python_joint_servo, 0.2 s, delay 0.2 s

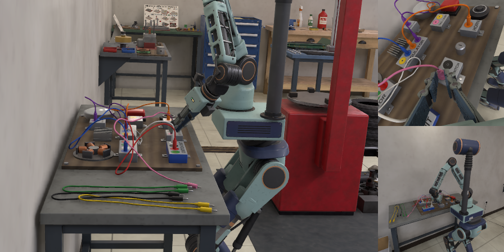R joints -36 27 43 130 -55 75 170, 268 213 72, 49 -48 -73, -77 -64 -9, 18. Torso joints 305. Base. Camera 440 2002 548, -12 -96 -25, -99 10 5
arm.servo_j([-0.621, 0.478, 0.757, 2.262, -0.962, 1.302, 2.966])
arm.gripper.move(0.018)
torso.move(0.305)
base.move(0.000, 0.000, 0.000)

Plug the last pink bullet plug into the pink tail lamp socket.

arm.servo_j([-0.620, 0.441, 0.781, 2.246, -0.917, 1.318, 2.932])
